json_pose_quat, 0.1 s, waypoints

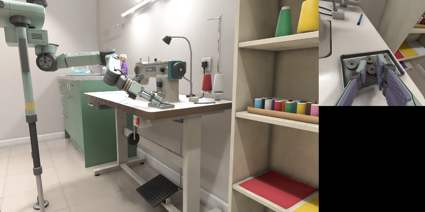R 632 -599 789, 76 -42 -50, -35 -91 23, 19. Base. Camera 91 -1484 923, 52 84 -15, 85 -53 -1
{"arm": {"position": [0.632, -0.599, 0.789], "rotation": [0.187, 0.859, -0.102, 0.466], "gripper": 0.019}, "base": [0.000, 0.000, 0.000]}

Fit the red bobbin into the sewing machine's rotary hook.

{"arm": {"position": [0.633, -0.599, 0.789], "rotation": [0.190, 0.858, -0.108, 0.465], "gripper": 0.014}}
